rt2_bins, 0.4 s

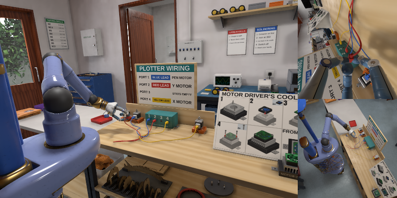R 525 21 103, 40 -81 -43, 51 59 -63, 13, tips 0 -3 140, 10 16 144, 18 -10 95. Base. Camera -378 -693 485, 83 51 -24, 51 -86 -6

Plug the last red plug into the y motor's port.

0 148 193 129 64 152 167 255 128 128 128 128 128 128 128 128 128 128 128 128
